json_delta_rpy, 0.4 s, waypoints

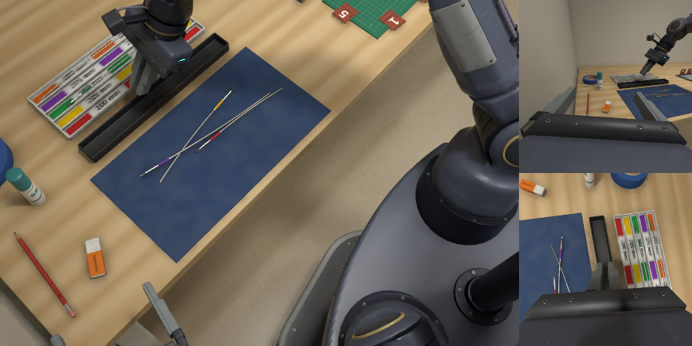R 609 7 881, 23 40 -88, 95 -29 12, 9. L 398 336 941, 90 -43 -7, -43 -90 -7, 110. Camera 178 339 1612, 22 -37 -90, -85 -52 0

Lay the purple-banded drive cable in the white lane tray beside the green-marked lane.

{"right": {"position": {"x": -94.7, "y": 24.6, "z": -16.3}, "rotation": {"roll": 2.6, "pitch": 5.6, "yaw": -4.7}, "grip": 0.09}, "left": {"position": {"x": -0.2, "y": 0.0, "z": 0.2}, "rotation": {"roll": 0.1, "pitch": 0.0, "yaw": 0.0}}}
